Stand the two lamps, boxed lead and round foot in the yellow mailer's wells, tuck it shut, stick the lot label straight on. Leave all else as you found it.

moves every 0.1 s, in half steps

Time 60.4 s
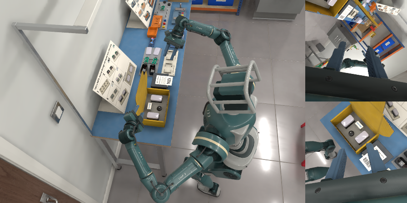C558 R503782503459576450422500563040e587783536 L463791419522542588455424547039e485802315

L483468523500502438500
L483468523501502440500
L483468523501500440500
L481468524500500438500
L481466524502500437500
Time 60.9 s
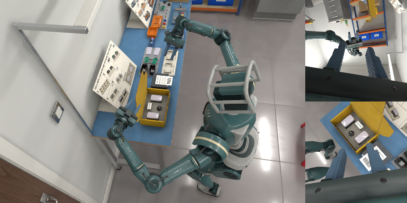C558 R503782503459576450422500563040e587783536 L458782426543520588420464548039e478803326

L481468522501500440500e484500532
L482472520502500448500e489500523
L485476516502500459500
L491486510500500477500
hold
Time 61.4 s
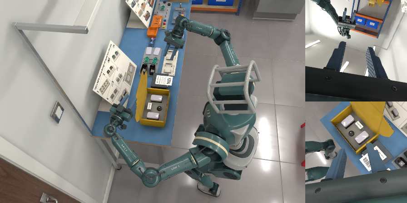C558 R503782503459576450422500563040e587783536 L453776431548501588412500548039e475803332

hold
hold
B500499502
B499494507
B498487515
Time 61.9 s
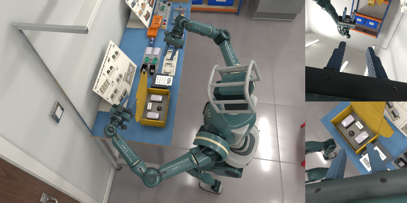C558 R503782502460576449421500562040e587783537 L454776430546501589411500546039e477803332

B496480522
B496475529
B495471535
L500500500 B495467539
B494465541
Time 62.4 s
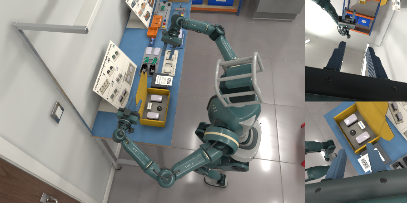C558 R501782504466576445415500553040e580783547 L460775426537501593407500537039e493803331

B494464542
B495465542
B495467540
B495470535
B496474530
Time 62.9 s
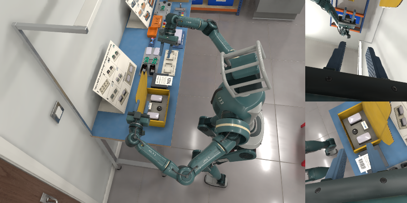C558 R498782505475576441408500539040e570783559 L470775422522501598402500522039e516803333

B497480524
B498487517
B499493508
hold
hold
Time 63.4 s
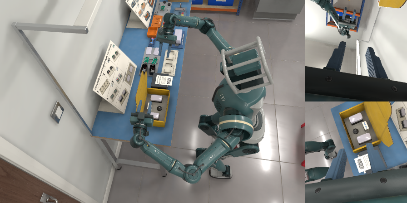C558 R497782506477576439406500535040e566783564 L472775422518501598402500518039e524803335

hold
hold
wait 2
R500504500 L500504500
R500516500e500516500 L500516500e500516500
R500532500e500532500 L500532500e500532500
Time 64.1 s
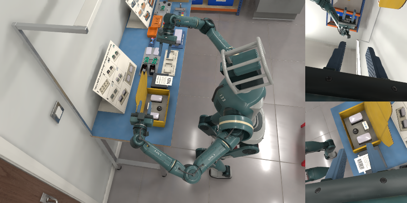C558 R497783506477576440406500535040e566784564 L472776422518501598402500518039e524804335

R500546500e500544500 L500546500e500544500
R500554500e502548502 L500554500e502548498
R500554500e502550502 L500554500e502548498
R500548500e500548500 L500548500e500546500
R500544500e500546500 L500544500e500546500
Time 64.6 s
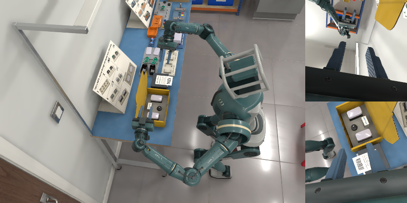C558 R497797506477576440406500535040e566796564 L472790422518501598402500518039e524817334

R500544500e500544500 L500544500e500546500
R500544500e500544500 L500544500e500544500
R500542500e500544500 L500542500e500544500
R500538500e498542498 L500538500e498542502
R500528500e496534496 L500528500e498536502
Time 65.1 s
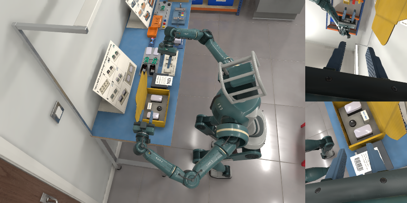C558 R497808506477576440406500535040e566808564 L472801422518501598402500518039e524828335

hold
hold
hold
hold
hold
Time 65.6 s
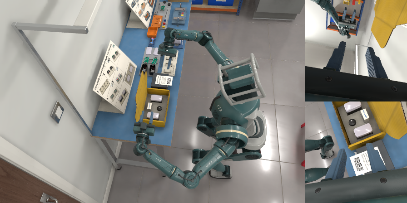C558 R497809506477576440406500535040e566810564 L472803422518501598402500518039e523831335

R482504503 L484502511
R460508506 L467504523
R432514511 L453506534
R416516513 L447506536
R412518512502500500500 L446504538
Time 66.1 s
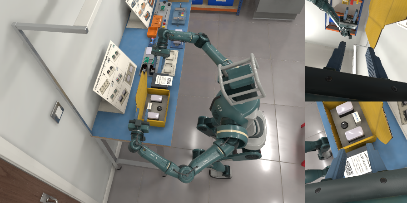C558 R485811507477576439406500535040e558809558 L463803427518501598402500518039e517830344

R416516511502500500500 L446506538502498498500
R434512511 L455504532
R456508508 L467504523
R478504503 L483502513
hold
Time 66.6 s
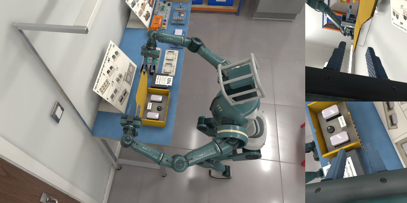C558 R470814510478576439406500535040e548808548 L453805435518500598402500518039e511827356

R498500500
hold
R498502500 L500500502
R496512490 L500500512
R491524480 L505498524
R489534472 L505498530
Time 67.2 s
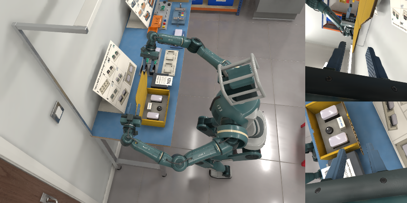C558 R469817508477577440406500535040e547809548 L453804437517500599401500517039e510828357

R489536470500498500500 L505500528
R491532474 L505500528
R493524480 L507500526
R498514488
R498506496 L500500504
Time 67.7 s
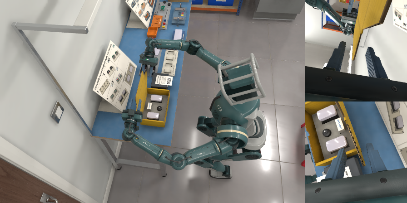C558 R466824502478577440406500534040e546813548 L455804444517500599401500517039e510828359

L500500500
R500500502500500500471 L500500500500500500460
hold
hold
hold
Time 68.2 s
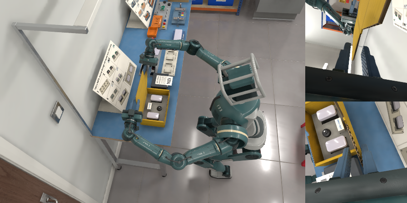C558 R466824502478577440406500534016e546813548 L455804444517500599401500517017e510828359

hold
hold
L500500500
hold
hold
L506500500503500520500
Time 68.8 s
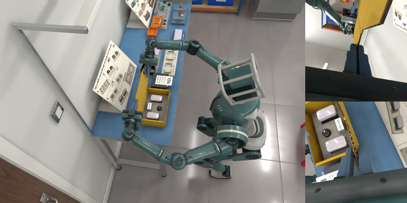C558 R466824502478577440406500534011e546813548 L455804443517500598402500517001e510828359

L512502498506500538500
L516504497508500550500
L516506497510498556500
L516508497510498560500
L514512497510498560500
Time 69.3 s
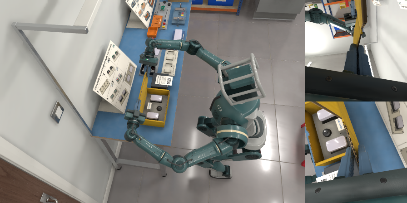C558 R466824502478577440406500534011e546813548 L458805443518499598408463516001e511832356

L512514498510498560500
L512516498508498560500
L510518498508498560500
L508520498508498560500
L506520498510498558500
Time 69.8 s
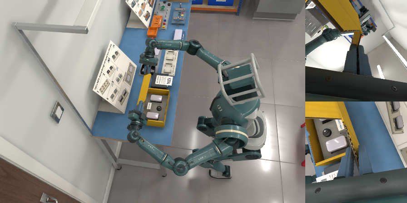C558 R466824502478577440406500534011e546813548 L463808442519499598444418510001e512838354

L504522498510496558500
L504522500510496558500
L502524500508496558500
L498524500508498558500
L496524500508498558500
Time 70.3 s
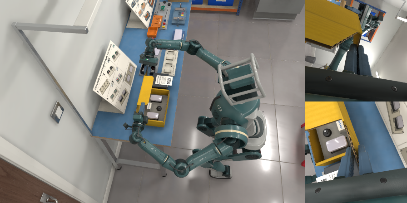C558 R466824502478577440406500534011e546813548 L464813442519500598493400501001e514843354

L494524500510498558500
L494524500510498558500
L492524500510496558500
L490522500510496556500
L486522503510498556500
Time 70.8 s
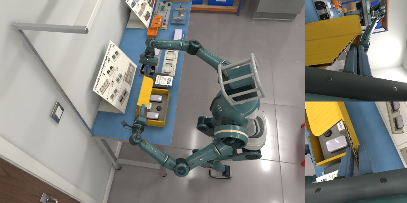C558 R466824502478577440406500534011e546813548 L464818442518500598544411492001e514848356

L484520503510498556500
L486518503510498550500
R500500500500500500489 L488516502508496540511
L492512500505496524500
L494508500502498508500
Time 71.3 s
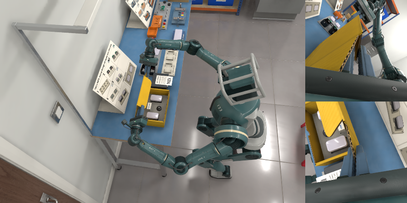C558 R466824502478577440406500534003e546813548 L461821442518500598575436486013e514851360

hold
L500504500
L506498500498500490500
L512490498495500482505
L514486493495500480500
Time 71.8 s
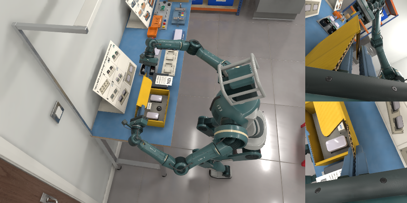C558 R466824502478577440406499534002e546813548 L462820442518500598572432487016e514851359

L511486486497500482500
L505490468498500488500
L498492446498500498500
L493490428493500512500
L491486422487500527522
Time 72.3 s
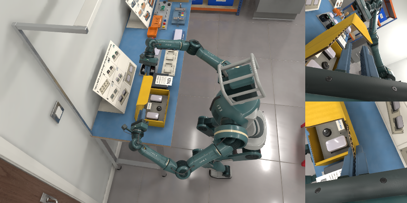C558 R466824502478577440406500534002e546813548 L463817432517503598569428490018e516848352

L487482434476500539500
L486480451466500545500
L484482463462500548500
R500500500500502500510 L483488469460500546500
R500500500500502500508 L483498485458506542500
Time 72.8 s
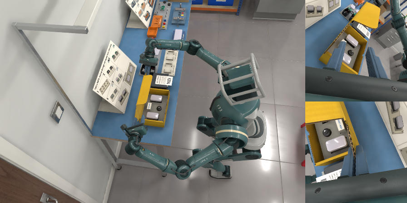C558 R466824502478577440406500534006e546813548 L459813418510536593591460506040e514833349

L484508503456510540500
L485520519454514538500
L483524523453516536500
L485520521459514530500
L489514516469512523500
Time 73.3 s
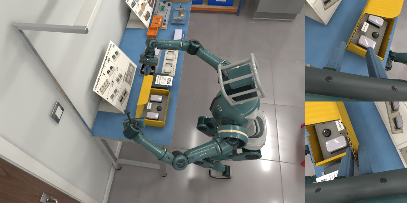C558 R466824502477577440406500535010e546813548 L455817421502571570600494503040e510820358

R500500498 L492508508483506513500
L496504502494502504500
L500502500
hold
L500502502
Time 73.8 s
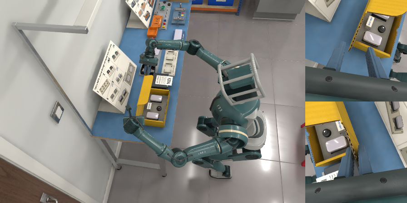C558 R466824502477577440406500535010e546813548 L454818423500577564600500500040e509818360

L498512510
L497524520500502500500
L495532528
L495534530
L497532528
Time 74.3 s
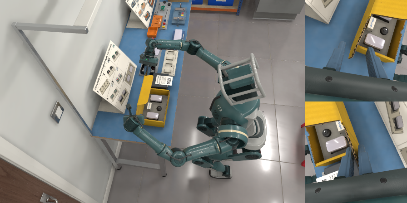C558 R466824502477577440406500535010e546813548 L453825428501577564600500499040e509821362

L499526522500500500470
L500514512
hold
hold
hold
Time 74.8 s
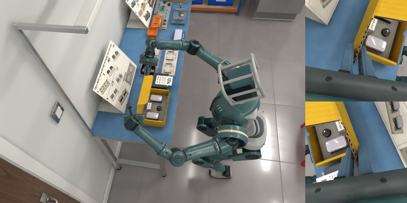C558 R466824502477577440406500535010e546813548 L453827431501577564600500499010e508823363

hold
R500500500500502500500 L502500500500498500500
R504500498500516500500 L506500500500484500500
R508500496500534500500 L510500500500466500500
R512498494500546500500 L512498502500454500500
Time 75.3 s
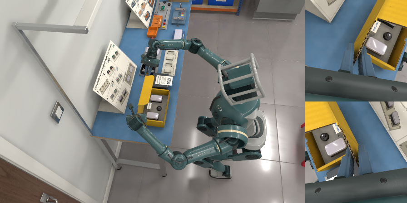C558 R467824501468577444413500550010e549813551 L454827431490577563599500515010e510824358

R512498492500552502500e539486534 L514498503502448500500
R512498490500554502500e537482528 L514500507502446500500
R511498488498554502500e529480519 L516500509500446500500
R509498486498554500500 L514500511500446500500
R507500486500554500500 L512498511500446500500
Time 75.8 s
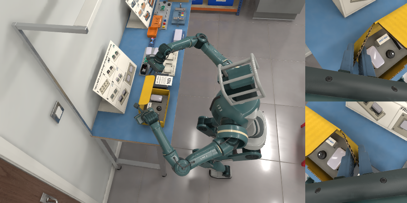C558 R470824499446577466447500585010e557809557 L458828432462577552580500560010e513825350

R507498484500554500500 L510498512502446500500
R505498484500554500503 L511498514502446500497
R503500482500554500500 L511500516500446500500
R503500482502556502495 L509500514500446498500
R501500482502556502500 L507500516500446498503
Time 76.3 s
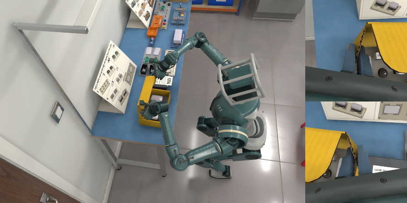C558 R471824495436576492488500599008e555801553 L460827435443576531548500588005e511821355

R499498482500554500500 L505500516500446500500
R497498484500548500500e470466451 L505500516500452500500
R498498488502538500500 L504500512500462498500
R498500492502522500500 L502500506500478498500
hold
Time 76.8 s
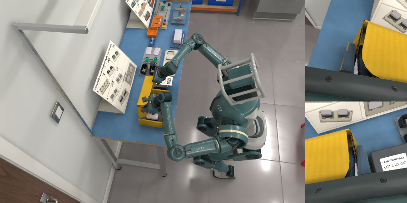C558 R471824492437576516525501597007e549795543 L461827438436576508512499599007e508816366

hold
R500502502502502500500 L500500500500504502500
R500502504502502504493 L500502498500508504500
L500500498500506504500
R500502502
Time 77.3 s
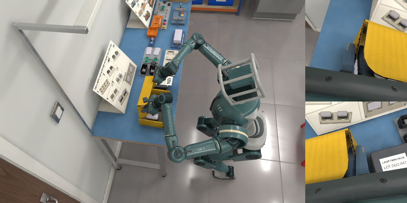C558 R471824492435575517526501597002e549795543 L461827438434575510515500599007e508817365

hold
R502502502502500502500 L500502500500500502500
R514506497505500514500 L512506498505500516500
R526510495509500530500 L524512495507500530500
R532516493512500538500 L530518493508500538500
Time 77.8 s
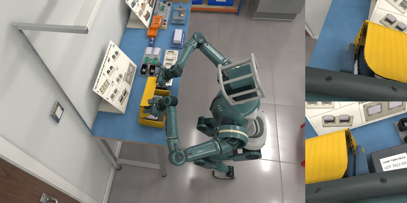C558 R475825492425563519526501597002e551795546 L465829437424564513516499599007e509819361

R534518493512500538500 L532520493508500542500
R534520493512500538500 L530522493510502542500
R532522493512498538500 L530524493508504540500
R528524491511496536500e492514498 L526526493506504538500
R524522491509498532500e492504496 L526522493505504534511e511516476
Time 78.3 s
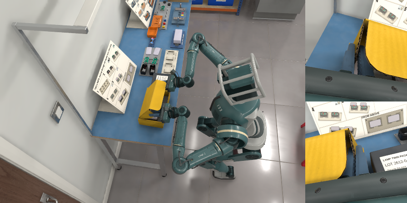C558 R483831490408531523524501597002e552800549 L472835435407532519519498598007e512828352

R516512493505498518500e490510490 L538508490503506516500e509496478
R506504496502500506500 L549494484498510498500e513482471
L555484470493520484500
L550482454489530478500
L524476447485542475500
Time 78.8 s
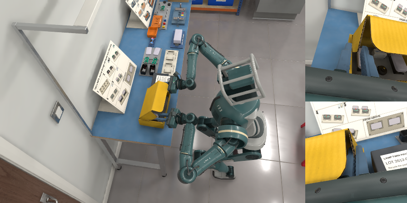C558 R484832490406526522524501597002e551801548 L485833428414539533536501593018e520824339

L494470450483550475522
L475458471485554479500
L468448493487556483500
L464444505485558485500
L466444509485558487500
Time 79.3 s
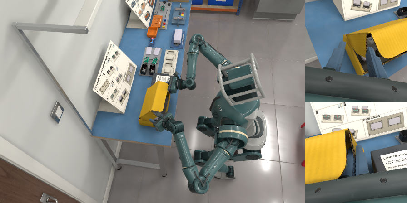C558 R484831490406526523524501597002e551801548 L477821423447559561576502565040e533820326

L473452517485558485500
L481460527483556483540
L492476542481556481540
L500488556481554477540
L507500568481550475534
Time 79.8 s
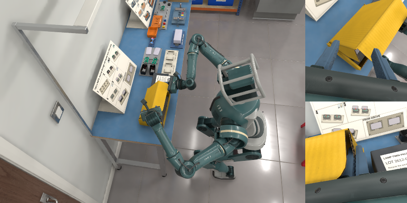C558 R484831490406526523524501597002e551801548 L474813433493574567598491520067e518814344

L513506574481548473500
L515510575479548473500
L513510576479548473500
L515512581483540477500
L518518585487532481500
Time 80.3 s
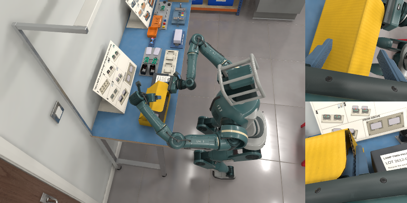C558 R484831490406526523524501597002e550801548 L478816454536580547593468483088e508806379

L515518573492518488500
L510514554
L505508526
L500504508
hold
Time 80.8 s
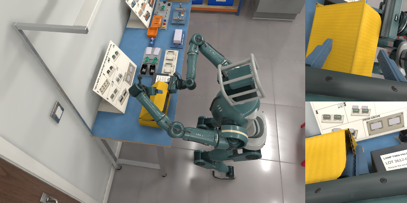C558 R484831490406526523524501597002e551801548 L480818463541580543591465479088e508805394

hold
hold
hold
L508516500500500502500
L516532497
L516538495
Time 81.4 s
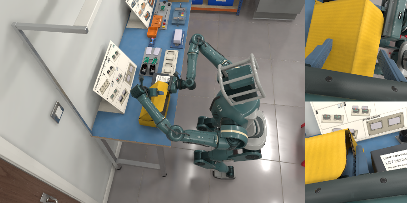C558 R484831490406526523524501597002e551801548 L482821463540581543592466479088e507808390

R500502500500500500512 L512534498e495518468
L508520500e499508478
L502506500502500502500e500504488
R500500500 L500502500500500500500
R504498500500500500504
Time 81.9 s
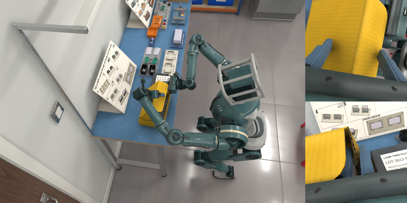C558 R484832490406526522524501597014e550801548 L484826463540581544592466479088e506810386

R526496493500498496500
R552494490500492490500
R570490499499482482500
R573488515501470476500
R556484542507458474500
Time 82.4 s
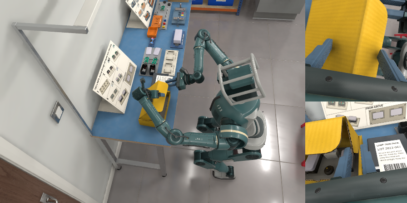C558 R499830491408539507507498600018e560800557 L483826463540581544592466479088e506810386

R537482561517450479540 L502502500500500502500
R525482561528448493540 L504506500502500506500
R522486549538450504539 L508512498502500510494
R520494541544454510500 L512522498505500524500
R520500539547454512500 L514528497508500538488
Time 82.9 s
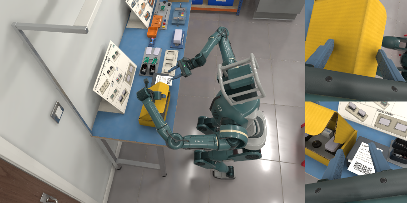C558 R505827504412543481465468588052e595813574 L485829463528584546595480478078e506812380

R517508535547454512500 L512530496510500544500
R515518531545454512500 L510530498510500544490
R513530525545454512500 L506526498510500538490
R513540521547454512500 L504520498507500530500
R513546519547454512500 L502516500505500526500
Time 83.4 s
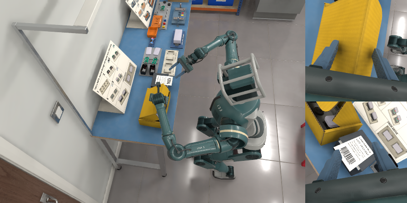C558 R509833511419545464442434547060e612824575 L487835462499585553596515478065e508815366

R511550518545454512500 L500518500505500526493
R511546514538460510500 L500524500507500534500
R508538510532468509500 L500526500510500540500
R504522506520482505500 L500518500507500528500
L498508500502500512500
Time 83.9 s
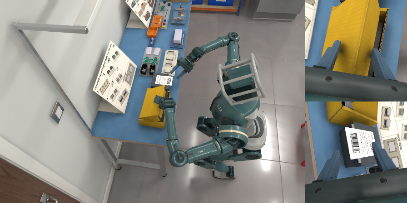C558 R511842514426550456440421512060e617826574 L488840462477578559589541480059e510818359

hold
hold
L500512498500500508500
L504522498503500518497
L506528498503498518509
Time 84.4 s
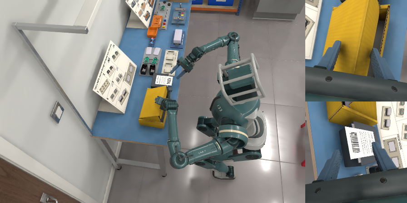C558 R511842514426550456439421511060e617826574 L488841462472575560586548480057e511819357

L506524498502500512500
L506520498500500502500
L504516498498500490500
L506512498493500474500
L508512498488500460503
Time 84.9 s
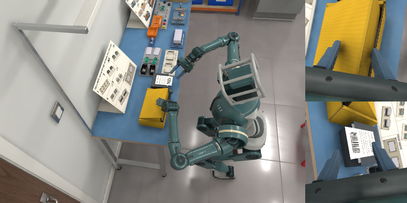C558 R511842514426551456439421511060e617826574 L491846461476577559588543480062e511821356

L508512498488500456500
L508514498490498458500
L508516500491500464500
L506516500493500468500
L504516500495500474500
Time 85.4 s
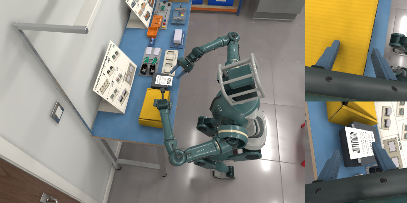C558 R511842514426551456439421511060e616826574 L492849461501585553597512478062e509822361

L504516500495500480500
L502516500495500486500
L502516500
L502514500498500494500
L500512500
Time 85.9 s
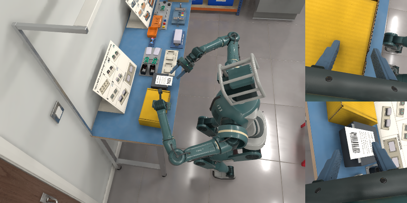C558 R511842514426551456439421511060e617826574 L492852461508585551598504478061e508824363

hold
hold
R480508491 L461480472498500496484
R463516482500498500500 L418454441500500496500
R459520476 L387448423
R467518481500500500460 L391464422502502500500
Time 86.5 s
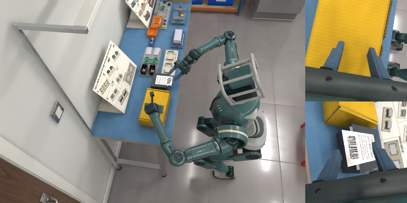C558 R505845511426551455439421511060e609824575 L478845451509585552598503478045e509822361

R482512489500500500460 L430482451502502500500
R494504496500500500460 L473494481
R500500500500500500460
R498498502500500502460
hold
